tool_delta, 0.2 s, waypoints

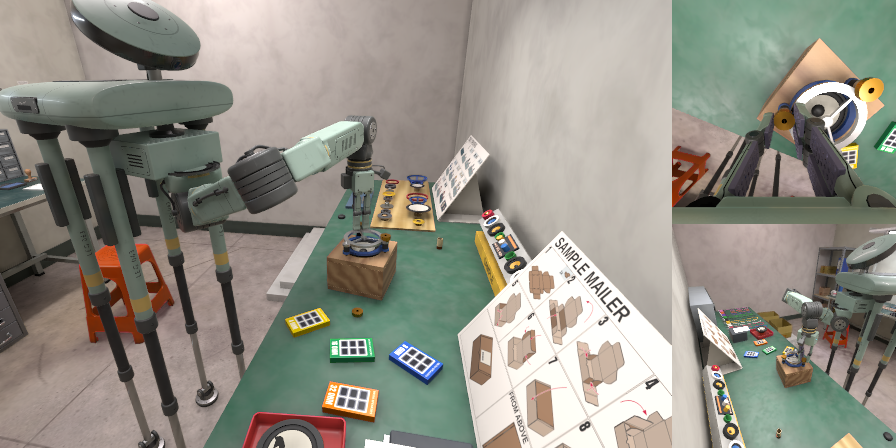R 57 375 890, 0 100 0, 28 0 -96, 24. Base. Camera 533, -1 40 92, 100 2 0

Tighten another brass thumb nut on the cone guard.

R502499500500500601495 B500500500
